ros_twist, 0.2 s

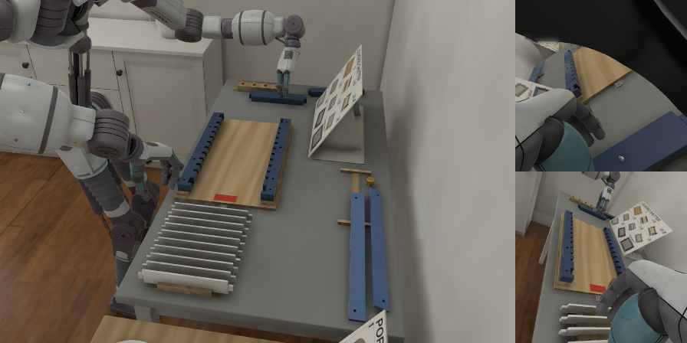R 351 -434 990, 1 0 -100, 48 88 0, 50, tips 22 23 153, 30 93 155, 6 93 155. L 577 443 857, 0 -1 -100, 0 100 -1, 64, tips 22 -16 153, 30 -100 155, 6 -101 154. Base. Camera 757 -1329 1736, -13 80 -59, 99 16 0

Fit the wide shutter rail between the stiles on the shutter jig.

right_twist: {linear: {x: -0.040, y: -0.054, z: 0.008}, angular: {x: 0.00, y: 0.00, z: 0.02}}
right_gripper: {position: 0.049}
right_thumb: {thumb_x: 0.000, thumb_y: 0.000, thumb_z: 0.000}
right_index: {index_x: 0.000, index_y: 0.000, index_z: 0.000}
right_middle: {middle_x: 0.000, middle_y: 0.000, middle_z: 0.000}
left_twist: {linear: {x: 0.000, y: 0.000, z: 0.000}, angular: {x: 0.00, y: 0.00, z: 0.00}}
left_gripper: {position: 0.065}
left_thumb: {thumb_x: 0.000, thumb_y: 0.000, thumb_z: 0.000}
left_index: {index_x: 0.000, index_y: 0.000, index_z: 0.000}
left_middle: {middle_x: 0.000, middle_y: 0.000, middle_z: 0.000}
cmd_vel: {linear: {x: 0.000, y: 0.000}, angular: {z: 0.00}}
